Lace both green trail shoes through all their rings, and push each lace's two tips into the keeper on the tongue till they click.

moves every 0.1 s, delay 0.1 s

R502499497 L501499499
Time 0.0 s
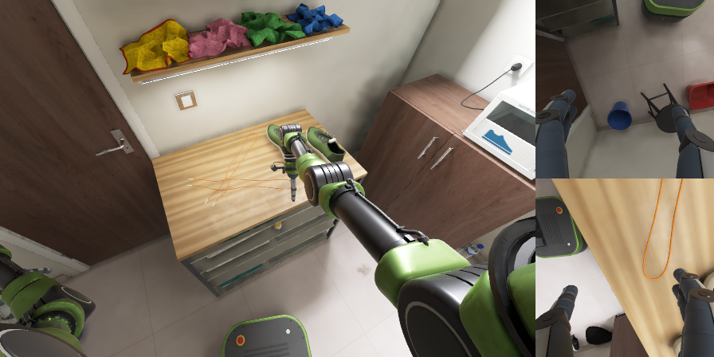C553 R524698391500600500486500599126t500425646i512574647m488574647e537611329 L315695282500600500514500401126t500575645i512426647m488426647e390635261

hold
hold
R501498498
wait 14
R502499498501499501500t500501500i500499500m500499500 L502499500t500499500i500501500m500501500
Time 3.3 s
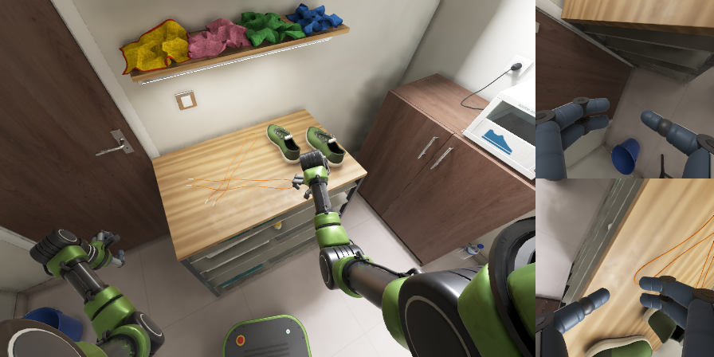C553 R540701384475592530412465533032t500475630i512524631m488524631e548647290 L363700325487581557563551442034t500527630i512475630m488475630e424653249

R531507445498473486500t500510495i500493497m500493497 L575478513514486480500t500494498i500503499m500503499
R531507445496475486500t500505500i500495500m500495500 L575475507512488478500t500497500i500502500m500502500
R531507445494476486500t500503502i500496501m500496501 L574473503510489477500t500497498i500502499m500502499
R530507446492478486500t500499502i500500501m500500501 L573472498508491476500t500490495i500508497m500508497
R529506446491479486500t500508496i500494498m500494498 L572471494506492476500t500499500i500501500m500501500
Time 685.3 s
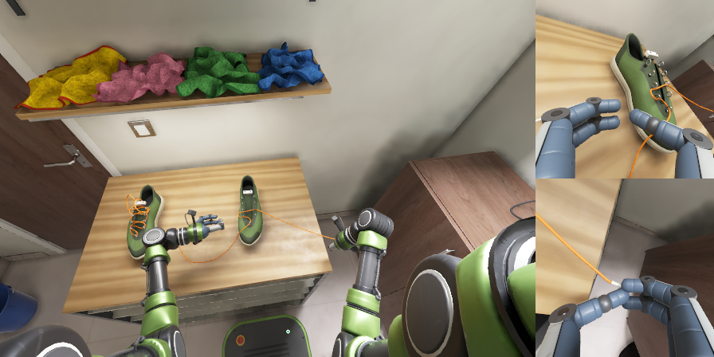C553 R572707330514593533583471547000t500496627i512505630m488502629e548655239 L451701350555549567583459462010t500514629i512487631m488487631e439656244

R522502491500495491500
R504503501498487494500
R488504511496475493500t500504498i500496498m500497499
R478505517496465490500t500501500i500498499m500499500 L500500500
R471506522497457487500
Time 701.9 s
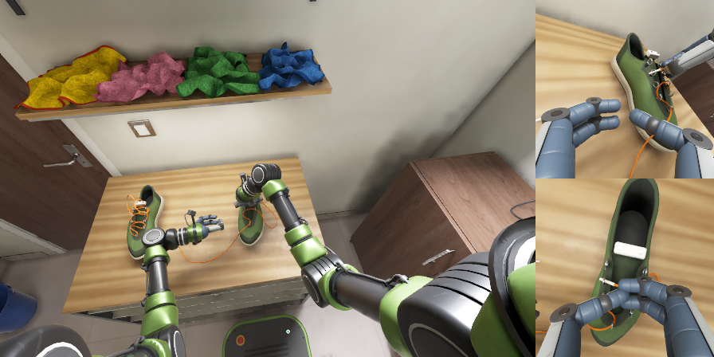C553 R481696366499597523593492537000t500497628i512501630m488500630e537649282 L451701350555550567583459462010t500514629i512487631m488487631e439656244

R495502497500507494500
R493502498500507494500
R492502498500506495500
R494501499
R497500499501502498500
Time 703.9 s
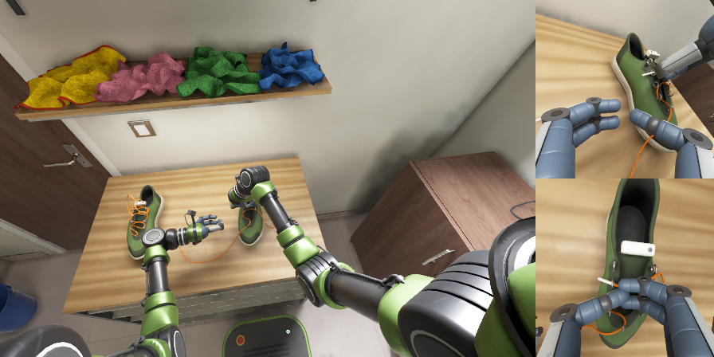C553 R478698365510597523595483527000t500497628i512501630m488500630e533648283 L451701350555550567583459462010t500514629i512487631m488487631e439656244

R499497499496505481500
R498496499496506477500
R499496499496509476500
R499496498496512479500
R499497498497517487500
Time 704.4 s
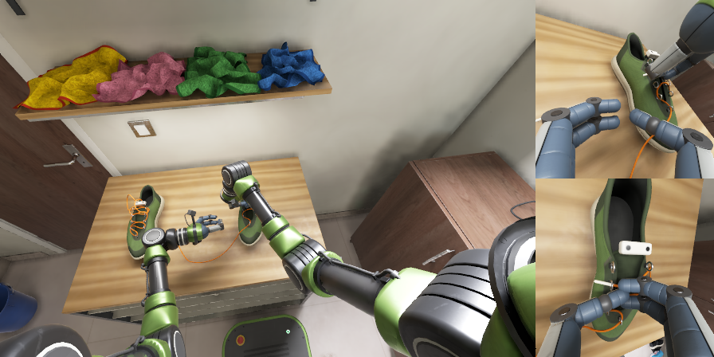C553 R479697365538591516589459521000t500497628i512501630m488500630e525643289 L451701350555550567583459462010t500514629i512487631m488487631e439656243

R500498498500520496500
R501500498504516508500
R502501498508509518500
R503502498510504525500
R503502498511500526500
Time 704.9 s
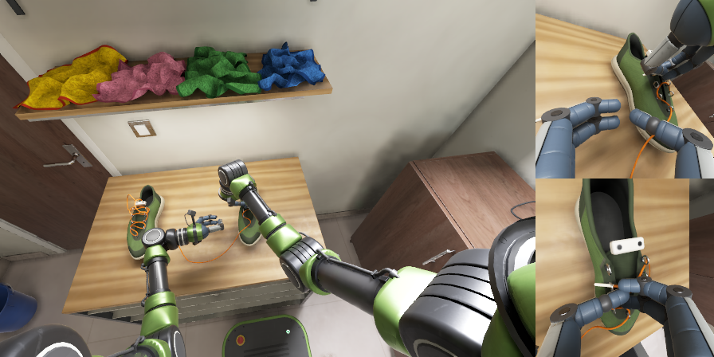C553 R478697365537592510593463501000t500497628i512501630m488500630e524642290 L451701350555550567583459462010t500514629i512487631m488487631e440655243

R503501499509494521500
R502500500506486514500
R501500501503482507500
R501500501500481501500
R501499500500486499500
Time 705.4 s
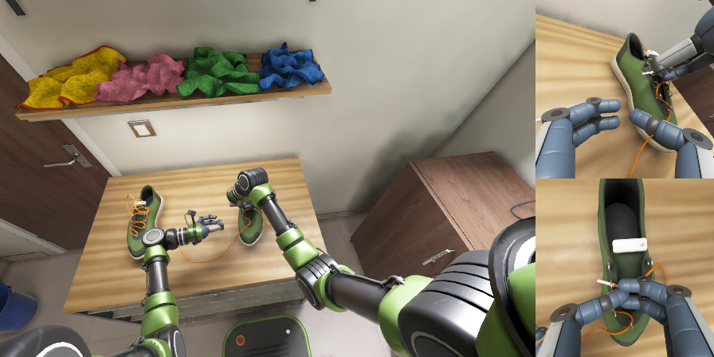C553 R478698365512597522598485512000t500497628i512501630m488500630e533649282 L451701350555550567583459462010t500514629i512487631m488487631e439655244

hold
hold
hold
hold
hold
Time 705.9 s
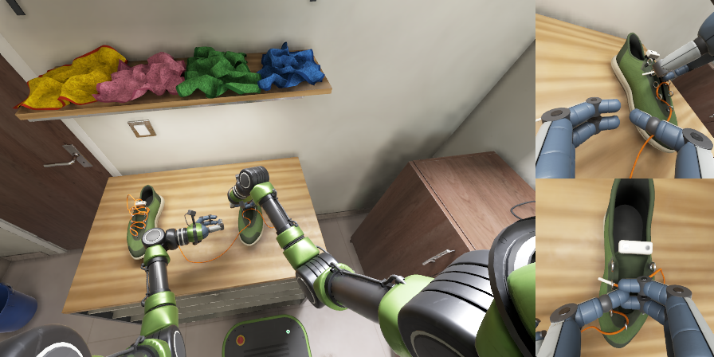C553 R478698365511597523596484521000t500497628i512501630m488500630e533648282 L451701350555550567583459462010t500514629i512487631m488487631e439656244

hold
hold
hold
hold
hold
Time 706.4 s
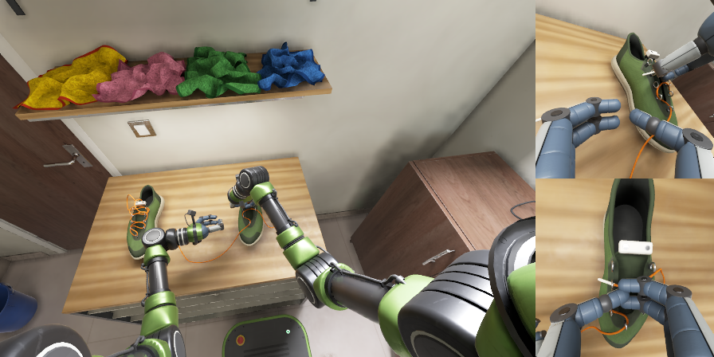C553 R478698365512597523596484521000t500497628i512501630m488500630e533648282 L451701350555550567583459462010t500514629i512487631m488487631e439656243

Rt500508494i500492495m500493495
R502499499t500502498i500499498m500500498
R502498498t500495501i500506500m500507500
R503497498t500493502i500509501m500509501 L502499500500501500500
R503493498t500493502m500507501 L505497505498505503500
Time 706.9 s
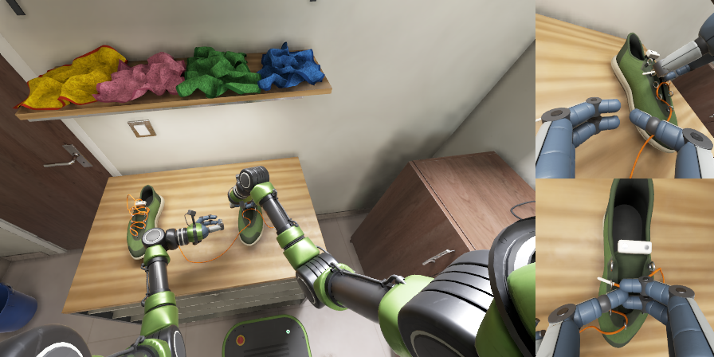C553 R479698365512597523596484521000t500494628i512504630m488504630e533648282 L451701350555550567583459462010t500514629i512487631m488487631e439656243

R503489498t500496501i500504500 L510494511495510506500
R505486499 L516491520492516510500
R509484500 L520489527490522512500
R517484502 L523488531489526512500
R522485504 L525488531489527511500
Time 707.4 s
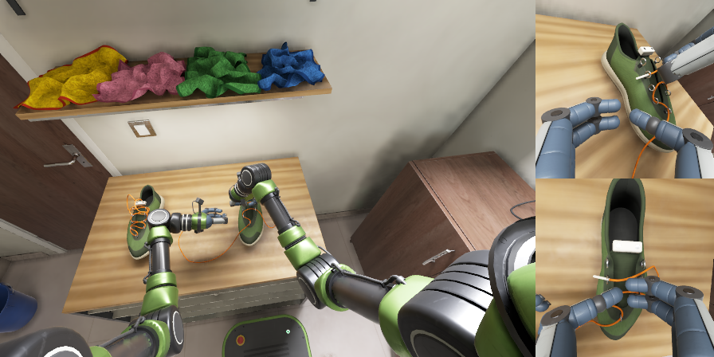C553 R480693365511597523596484521004t500489629i512510630m488510631e534649282 L457699357561561551579463450010t500514629i512487631m488487631e436654254

R519489503 L528492524491522508500
L529497517494515505500
L522500508496509502500
hold
L505499500
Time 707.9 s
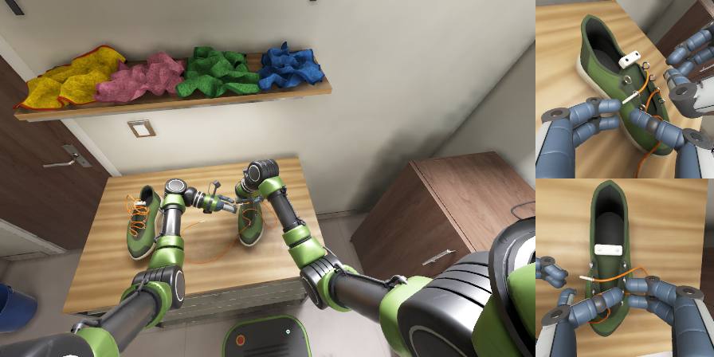C553 R486690366511597523596484521004t500489629i512510630m488510631e536649281 L466698364565571528567464436010t500514629i512487631m488487631e434646276

hold
hold
hold
hold
hold
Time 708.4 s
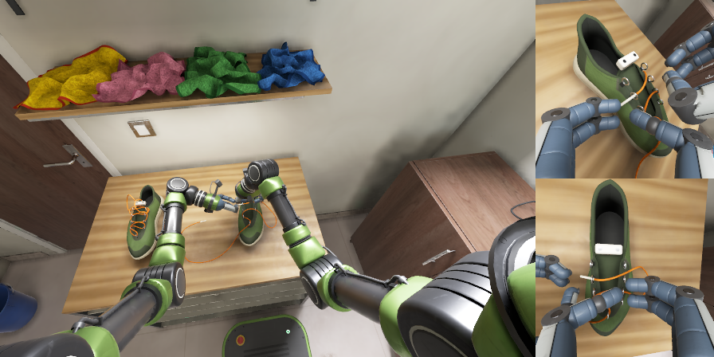C553 R486690366512597523596484521004t500489629i512510630m488510631e536649281 L467698364565571528567463435010t500514629i512487631m488487631e435645277

hold
R500499499
hold
hold
R508499500502498506500t500497500i500504500m500503499 L502500499499500504500
R517499500506496512500 L504501500498499508500
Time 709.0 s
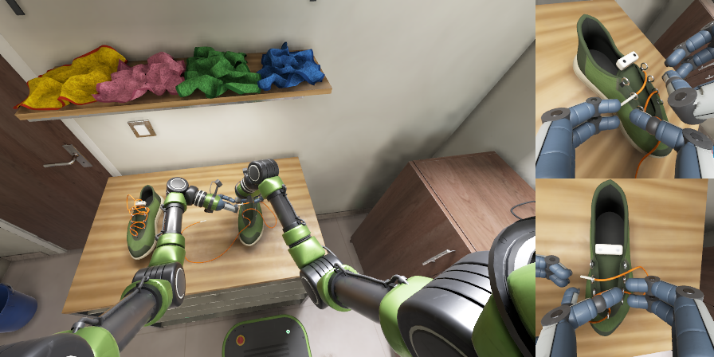C553 R486690366512597523596484521004t500489629i512510630m488510631e536649282 L467698364565571528567464435010t500514629i512487631m488487631e435645277

R530499500511494522500t500497500m500503500 L505502500497499511500
R540500500515491530500 L506502500497499511500
R546505496520489536500 L506502500497500511500
R547511493523489539500 L506502501497500511500
R544520489524490540500 L505502502497500510500
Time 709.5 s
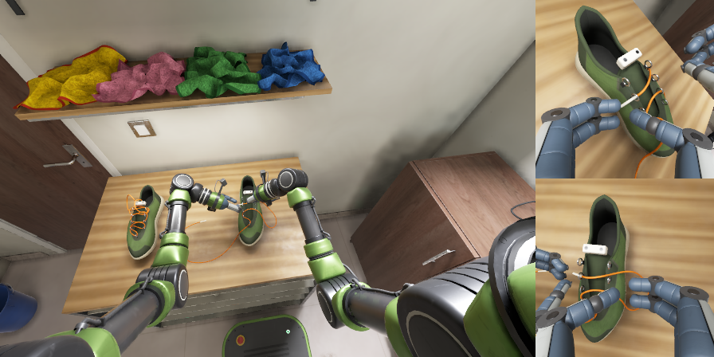C553 R496690366480591536595509531011t500486629i512513630m488513631e547654269 L468699365556579525572470437010t500514629i512487631m488487631e437646277

R538525487524491538500 L504504501498500508500
R530524487521493531500 L503505501
R522519489517496524500 L503505500499500502500
R513511493511498515500 L502504500
hold
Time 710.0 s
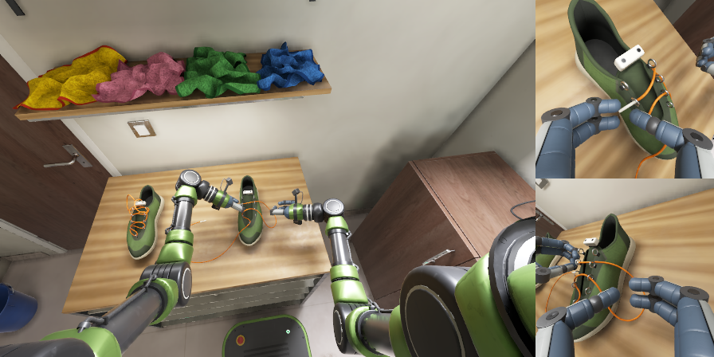C553 R509699363437557553578540549011t500485629i512514630m488513631e552656257 L470701366547585523574476438010t500514629i512487631m488487631e438645279

R502501498
hold
hold
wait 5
Lt500495500i500505500m500505500
hold
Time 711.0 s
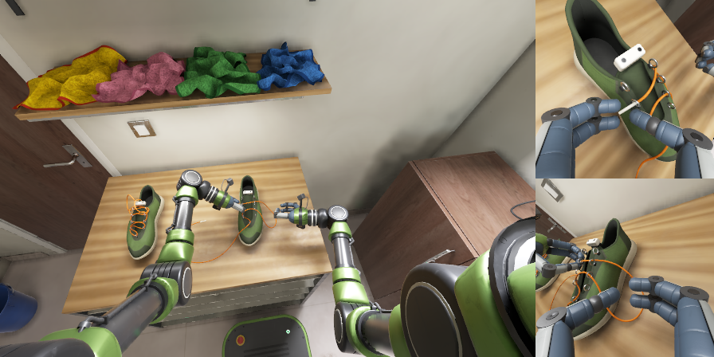C553 R511700362433550555574542552011t500485629i512514630m488513631e553656257 L470702366547585523574475438010t500514629i512487631m488487631e439645279

Lt500495500i500505500m500505500
Lt500495500i500506500m500505500
Lt500499499i500501499m500501499
Lt500496498i500504498m500503498
Lt500493495i500506496m500506496
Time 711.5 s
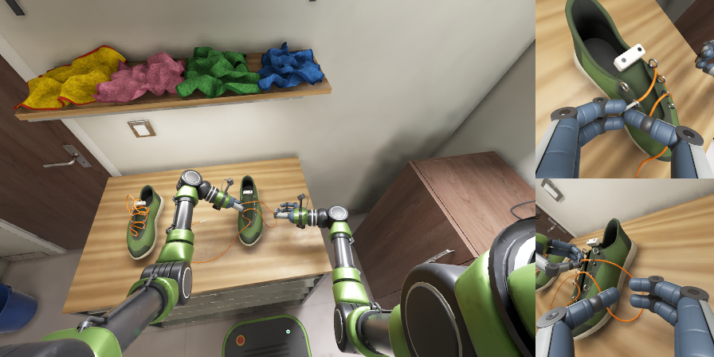C553 R511700362433550555574542552011t500485629i512514630m488513631e553656257 L470702366547585523574475438000t500507629i512494631m488494631e439645279

Lt500490494i500508496m500508496
Lt500493496i500506497m500506498
Lt500496498i500504498m500503499
Lt500498500i500502499m500501500
Lt500500501i500501499m500500501
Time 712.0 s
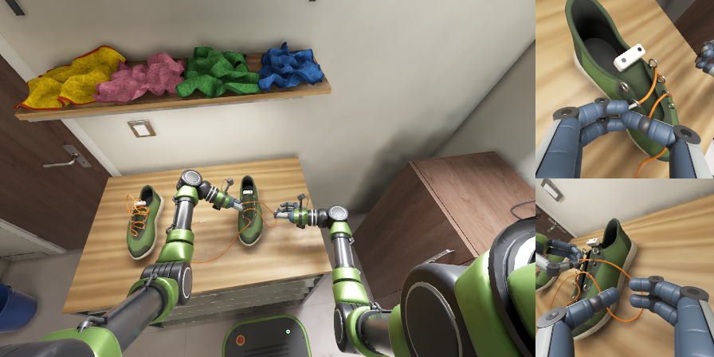C553 R511700362433550555574542552011t500485629i512514630m488513631e553656257 L470702366547585523574475438000t500504627i512496630m488497629e439645279

Li500501499
hold
L497498499
L493497498
L487496496502499501500
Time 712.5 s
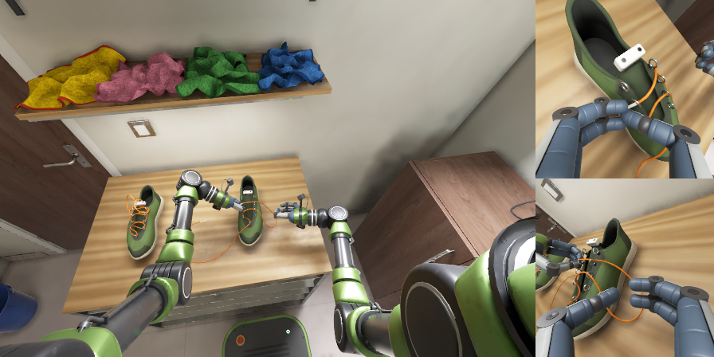C553 R511700362433550555574542552011t500485629i512514630m488513631e553656257 L470702366547585523574475438000t500504628i512495630m488496630e439645279

L480495493504498501500
L476494491506498502500t500498499i500503499m500502499
R499499498 L474494489508498502500
L479494491507498502500
L487497494
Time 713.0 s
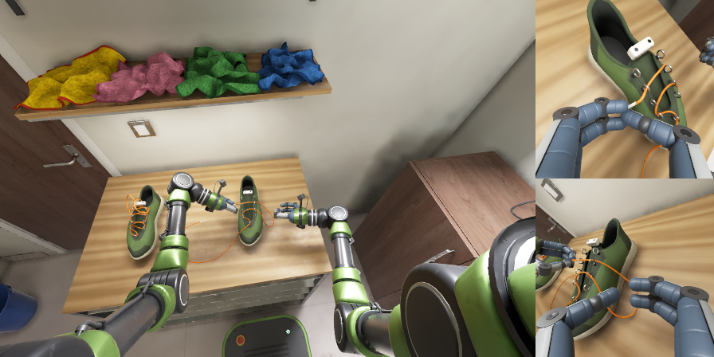C553 R511700362433550555574542552011t500485629i512514630m488513631e553656257 L463700364545584528576480438000t500504628i512495631m488496630e437647274

L494498497
hold
L500499499500500501500
hold
hold
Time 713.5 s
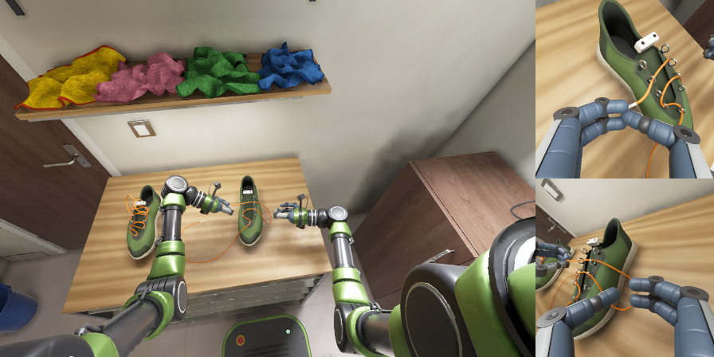C553 R511700362433550555574542552011t500485629i512514630m488513631e553656257 L459699363544584532577483438000t500504628i512495631m488496630e436649271

R497500501499497496500
R493500504498493492500
R488501508496487488500
R485502511495483485500
R483502512493480484500
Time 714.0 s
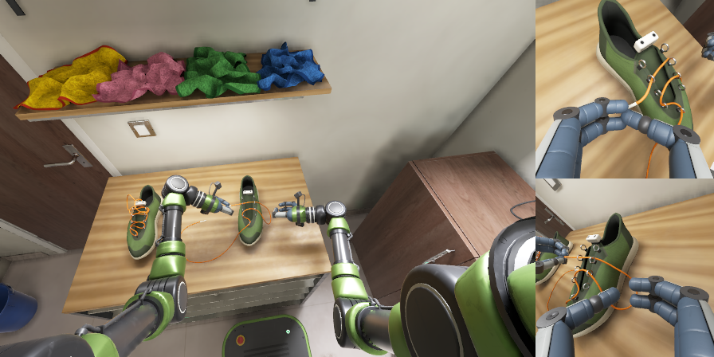C553 R509700363434555550574538556011t500485629i512514630m488513631e553655261 L459699363543584532577484438000t500504628i512495631m488496630e436649271

R483502512492479484500
R483502512491478486500
R484502511490477487500
R485502511489477490500
R485503510488479492500
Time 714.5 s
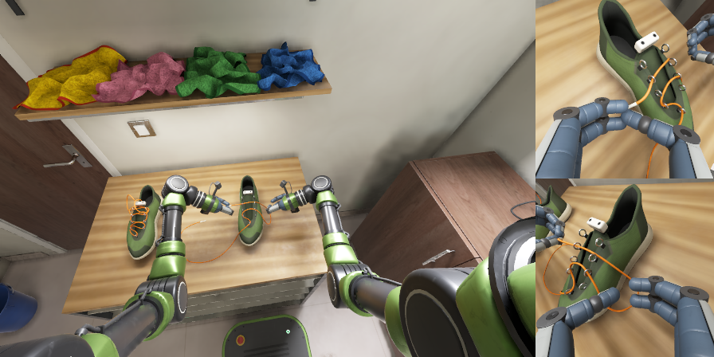C553 R502702367436573524562531572011t500485629i512514630m488513631e551651282 L459699362543584532577484438000t500504628i512495631m488496630e436649270

R486505508488482495500
R486507505489486497500
R488509502491491499500
R490510499494495500500
R492509497496498500500
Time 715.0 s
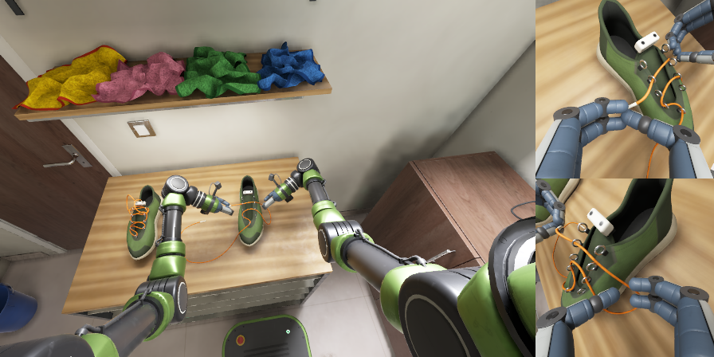C553 R496705370439579496546539580011t500485629i512514630m488513631e547638305 L459699362543584532577484438000t500504628i512495631m488496630e437649270

R494507497
R496504497499499500500
hold
hold
hold
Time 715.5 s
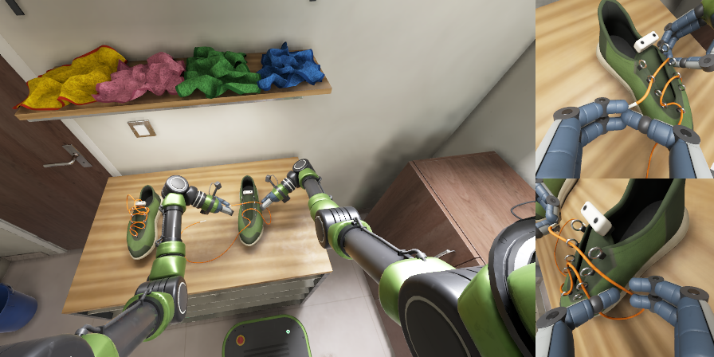C553 R494708370439578492544543579010t500486629i512514630m488513631e545634311 L459699362543584532577484438000t500504628i512495631m488496630e437649270

hold
Rt500504501i500496500m500496500
Ri500495500m500495500
Rt500505500i500495500m500495500
Rt500505500i500495500m500495500
Rt500505500i500495500m500495500
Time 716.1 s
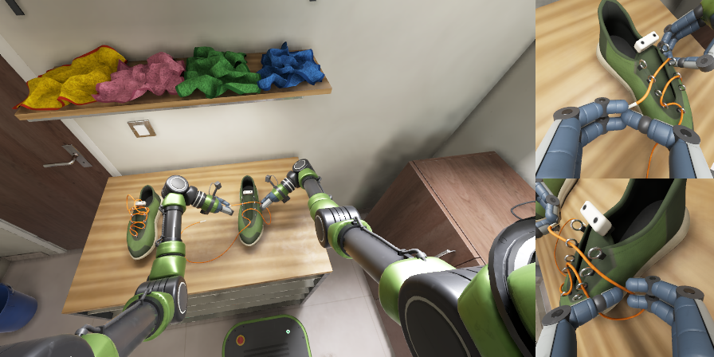C553 R494708369439578492543543579002t500490630i512509631m488509631e545634311 L459699362543584532577484438000t500504628i512495631m488496630e437649270

Rt500505500i500495500m500495500
Rt500505500i500495500m500495500
Rt500505500i500494500m500495500
Rt500503498i500497498m500498498
Rt500507495i500494496m500495497
Rt500510492i500492494m500492495
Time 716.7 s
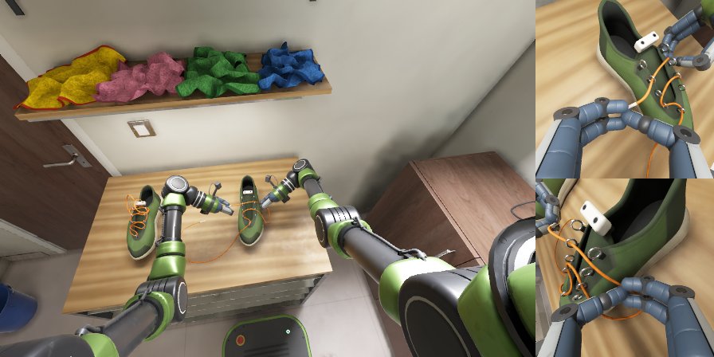C553 R494708369439578492544543579000t500495631i512505632m488503631e545634311 L459699362543584532577484438000t500504628i512495631m488496630e437649270

Rt500510493i500491495
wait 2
R501498499
R503494499500500498500
R505489499502501496500
R504484498504501491500
